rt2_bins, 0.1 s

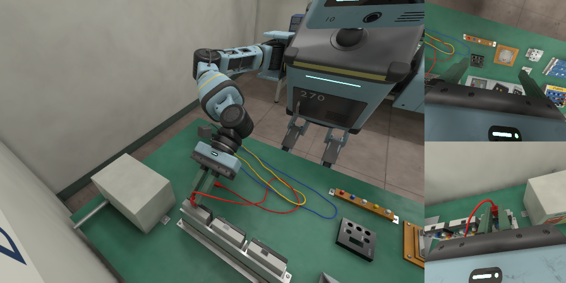R 759 -146 140, 87 -1 -50, -1 -100 0, 14. L 442 289 286, 0 0 -100, 0 100 0, 110. Base. Camera 936 49 536, -60 -46 -66, -58 81 -4

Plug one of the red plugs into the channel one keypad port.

0 128 128 126 128 128 128 255 128 128 128 128 128 128 0 128 128 128
